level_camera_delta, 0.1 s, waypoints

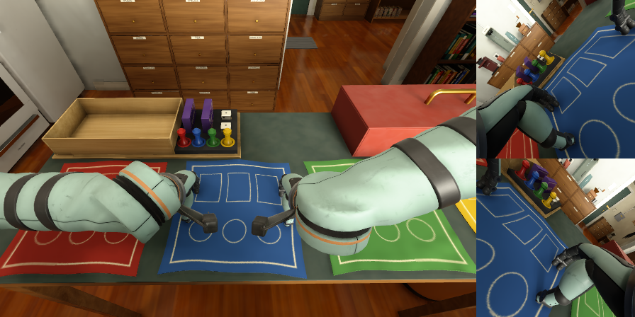R 95 388 218, 0 100 2, 4 -2 100, 51, tips 13 8 105, 18 71 106, 4 71 106. L -96 390 226, 0 100 2, -4 2 -100, 52, tips 12 -7 104, 18 -71 106, 3 -71 105. Base. Head 0 28. Camera 402, 0 75 67, 100 0 0

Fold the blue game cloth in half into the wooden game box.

R500501501500500500501t500500500i500500500m500500500 L500504500500500500499t501498501i500500500m500500500 B500500500 E501500
